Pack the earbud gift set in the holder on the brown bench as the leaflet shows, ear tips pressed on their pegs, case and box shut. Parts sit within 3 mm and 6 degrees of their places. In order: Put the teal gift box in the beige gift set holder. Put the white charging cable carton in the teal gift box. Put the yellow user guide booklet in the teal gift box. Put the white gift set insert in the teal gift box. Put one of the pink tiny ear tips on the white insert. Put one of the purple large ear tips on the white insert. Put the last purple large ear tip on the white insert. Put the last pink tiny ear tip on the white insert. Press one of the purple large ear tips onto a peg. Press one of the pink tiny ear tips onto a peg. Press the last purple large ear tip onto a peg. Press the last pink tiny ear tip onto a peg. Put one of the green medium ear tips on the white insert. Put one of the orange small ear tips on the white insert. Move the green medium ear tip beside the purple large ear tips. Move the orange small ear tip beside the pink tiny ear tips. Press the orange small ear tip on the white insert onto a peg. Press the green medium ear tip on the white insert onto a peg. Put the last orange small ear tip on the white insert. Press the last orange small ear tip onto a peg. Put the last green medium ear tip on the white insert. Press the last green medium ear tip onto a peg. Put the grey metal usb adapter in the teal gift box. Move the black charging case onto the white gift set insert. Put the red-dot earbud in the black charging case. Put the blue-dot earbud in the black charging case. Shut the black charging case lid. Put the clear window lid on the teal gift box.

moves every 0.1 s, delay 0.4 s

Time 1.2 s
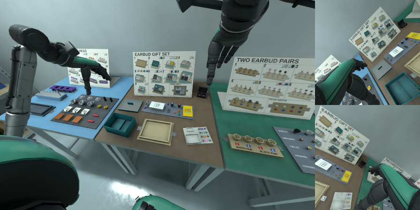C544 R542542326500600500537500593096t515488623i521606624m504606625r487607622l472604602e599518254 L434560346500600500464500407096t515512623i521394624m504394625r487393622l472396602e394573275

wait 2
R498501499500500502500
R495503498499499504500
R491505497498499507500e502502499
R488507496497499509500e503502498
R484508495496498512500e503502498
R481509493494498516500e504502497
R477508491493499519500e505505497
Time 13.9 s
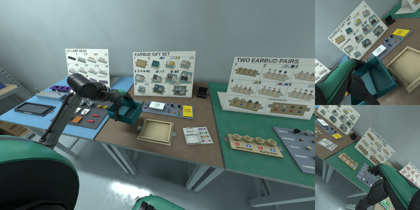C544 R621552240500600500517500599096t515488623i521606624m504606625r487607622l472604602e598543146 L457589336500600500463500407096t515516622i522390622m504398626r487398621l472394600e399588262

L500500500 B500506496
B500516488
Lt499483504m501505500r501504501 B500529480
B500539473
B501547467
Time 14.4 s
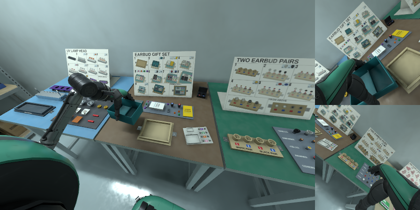C544 R621552240500600500517500599096t515488623i521606624m504606625r487607622l472604602e597543146 L458589336500600500462500408096t515514622i521390622m504398626r487398622l472394600e399588263

B501553462
B501557460
B501557459
B501554461
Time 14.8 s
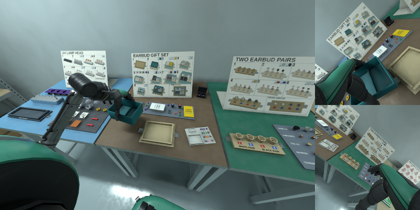C543 R621552240499600500517500599096t515488623i521606624m504606625r487607622l472604602e597543146 L458589336500600500462500408096t514514622i521390623m504398626r488399622l472394600e399588263

B501550465
B501542470
B501532477
B500520485
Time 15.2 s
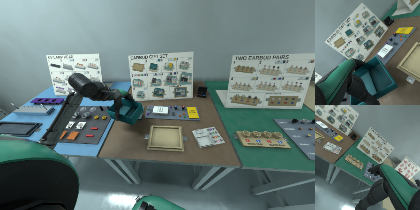C543 R621552240500600500517500599096t515488623i521606624m504606625r487607622l472604602e595543145 L458589336500600500462500408096t514514622i521390623m504398626r488399622l472394600e398588265

B500509494
hold
Lt499484504
hold
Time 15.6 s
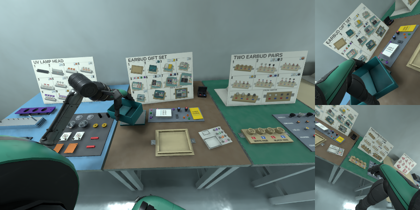C544 R621552240500600500517500599096t515488623i521606624m504606625r487607622l472604602e598543145 L458589336501600500462500408096t514514622i521390623m504398626r488399622l472394600e400588263

hold
hold
hold
hold
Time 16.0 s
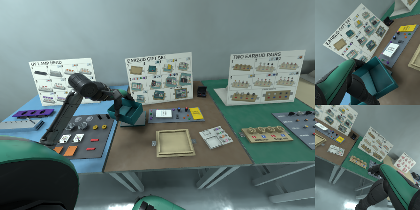C543 R621552240500600500517500599096t515488623i521606624m504606625r487607622l472604602e598543146 L458589336500600500462500408096t514514622i521390623m504398626r488399622l472394600e399588263

L506500497500499500500
L513501494500497500500
L523503489500495500500
L531504485500494500500
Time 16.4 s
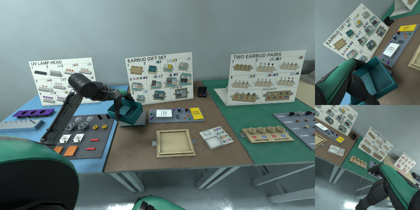C544 R621552240500600500517500599096t515488623i521606624m504606625r487607622l472604602e598543146 L458589336500600500462500408096t514514622i521390623m504398626r488399622l472394600e400588262

L540505480500492500500
L546506477500491500500
L550506476500490500500
L550506476499490500500t499485504i500511504m500505501
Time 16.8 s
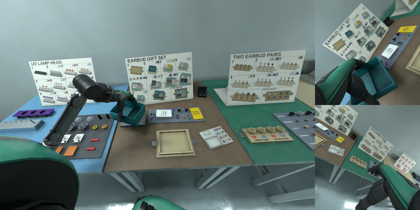C544 R621552240500600500517500599096t515488623i521606624m504606625r487607622l472604602e598543146 L463590334500600500465500406096t514514622i521390623m504398626r488399622l472394600e401588264

L544505479499491500500
L537505482499493500500
L534504483500495500500t500483504m500503500r500502500e521490530
L534504483499495500500e505460552
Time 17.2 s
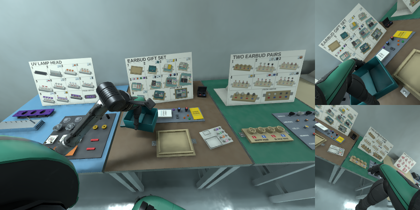C544 R621552240500600500517500599096t515488623i521606624m504606625r487607622l472604602e598543146 L483592324500600500480500402096t514514622i521390623m504398626r488399622l472394600e413591276

L531505484499494500500e504441562
L529505485498493500500t501484504r500503501e514440555
L527509486498494500500e524455539
L526512487499494500500e529470525
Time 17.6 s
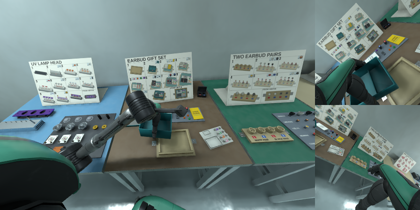C544 R621552240500600500517500599096t515488623i521606624m504606625r487607622l472604602e598543146 L497594317500600500489500401096t514516622i522390623m504399626r488399622l472394600e423592282

L518516490499496500500e521483514
L508516495e509492505
L501512498e500498501
hold
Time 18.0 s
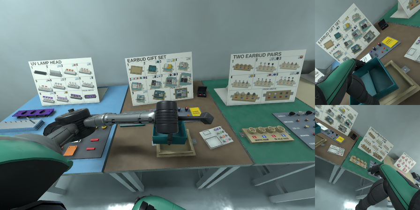C544 R621552240500600500517500599096t515488623i521606624m504606625r487607622l472604602e598543146 L510597310499600500499500400096t514514622i522391623m504400626r488400622l472394600e432568306

L500500500
hold
hold
hold
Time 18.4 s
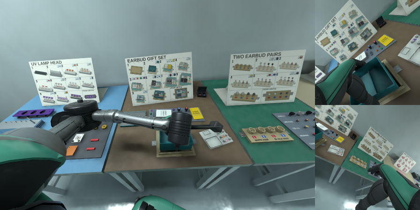C544 R621552240500600500517500599096t515488623i521606624m504606625r487607622l472604602e598543146 L514603308499600500502500400096t514514622i522391623m504400626r488400622l472394600e434566308

Li498510503r500502500
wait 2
L501500500502500501500
L501501500504499502500
L502501500507499503500e511494504
L503502499508499504500e514484509
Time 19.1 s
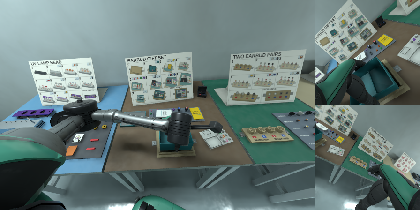C544 R621552240500600500517500599096t515488623i521606624m504606625r487607622l472604602e598543146 L514603309499600499502499400096t514515622i521390623m504400626r487400622l472394600e434566307

L502504500507500503500e512483509
L501506500504500502500e508491505
L501507500e503499501
L501507499e502501500
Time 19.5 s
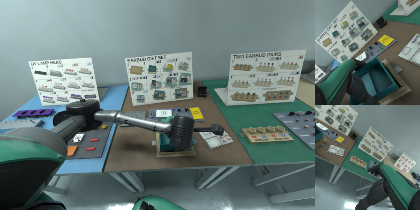C544 R621552241500600500517500599096t515488623i521606624m504606625r487607622l472604602e598543146 L514604309496600506503506400096t514515622i521390623m504400626r487400622l472394600e438564309

L502506497
L502502497
L502499498
L501500499
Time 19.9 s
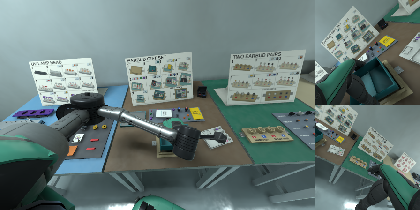C544 R621552240500600500517500599096t515488623i521606624m504606625r487607622l472604602e598543146 L515606309493599511503512401096t514515622i521390623m504400626r487400622l472394600e440562310

L500501499498500499500
L499502500497500497500
L498503501496500496500
L498504501495500496500
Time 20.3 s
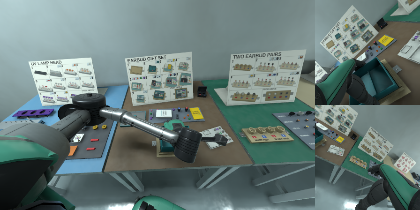C544 R621552240500600500517500599096t515488623i521606624m504606625r487607622l472604602e598543146 L515607308493599512503512401096t514515622i521390623m504400626r487400622l472394600e441562310

L497505501495500496500
L498505501496500496500
L498505501497500497500
L498504501
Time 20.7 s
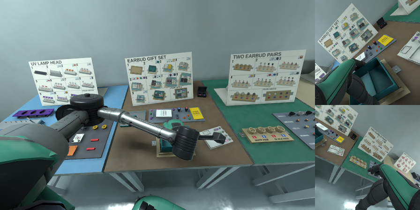C544 R621552240500600500517500599096t515488623i521606624m504606625r487607622l472604602e598543146 L515608309497600508503508400096t514515622i521390623m504400626r487400622l472394600e437563310

L498503500499500500500
L500501500
hold
L500500500
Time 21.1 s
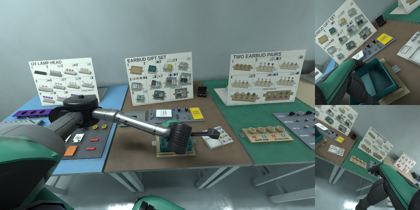C544 R621552240500600500517500599096t515488623i521606624m504606625r487607622l472604602e598543146 L515610309501600503503503400096t514515622i521390623m504400626r487400622l472394600e434563309

Lt500488504i500507503
Lt500496501i500502501m500501500r500501500
Lt500499500i500499499m500499500r500499500
Lt500497501i500498499m500499500r500499500l500498499
Lt501496502i500498499m500498500r500498500l500497498
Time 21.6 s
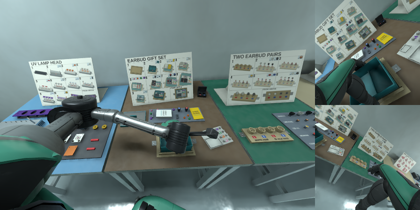C544 R621552240500600500517500599096t515488623i521606624m504606625r487607622l472604602e598543146 L514611310502600503503502400096t514515622i521390623m504400626r488400622l472394600e433563309

Lt501496502i500498499m500498500r500498500l500497498
Lt501499501i500493496m500494499r500493499l500495496
Lt501502498i500489492m500491496r500489496l500492494
Lt501501498i500493493m500492496l500495496
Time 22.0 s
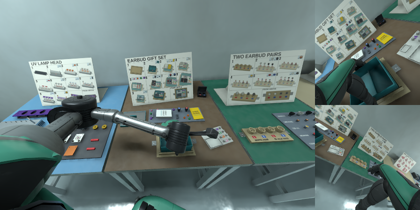C544 R621552240500600500517500599096t515488623i521606624m504606625r487607622l472604602e598543146 L514611310502600502503502400096t514522619i521388622m504398626r488399622l472393600e433563309

Lt501499499i500497496m500495497l500499500
L500500500i500504501l500503502
Lt500498501i500505503l500504503
Li500506504
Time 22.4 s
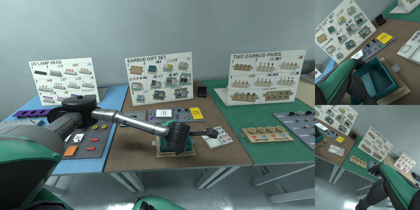C544 R621552240500600500517500599096t515488623i521606624m504606625r487607622l472604602e598543146 L514611310501600502503502400096t515522619i521382618m504391624r487389620l472385594e433563309

Ll499499499
hold
L500498500
L500492500
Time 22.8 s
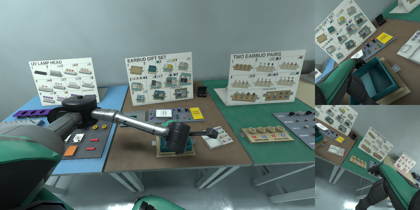C544 R621552240500600500517500599096t515488623i521606624m504606625r487607622l472604602e598543146 L514611310501600502503502400096t515520618i521384618m504387622r487387618l473390599e433563309

L500484500
L500474500
L500469500e502486506
L500472500e503481507
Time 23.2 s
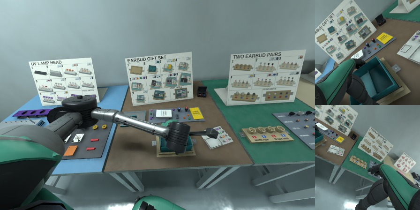C544 R621552240500600500517500599096t515488623i521606624m504606625r487607622l472604602e598543146 L514610310501600502503502400096t515519619i521387620m504387622r487387618l472391599e433563309

L500479500e502480507
L500489500e501487504
hold
hold
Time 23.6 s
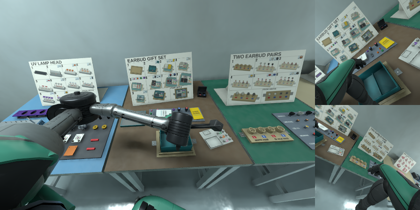C544 R621552240500600500517500599096t515488623i521606624m504606625r487607622l472604602e598543146 L514599310502600502503502400096t515519619i521387620m504387622r487387618l472391599e434558311

hold
hold
L500499500
hold
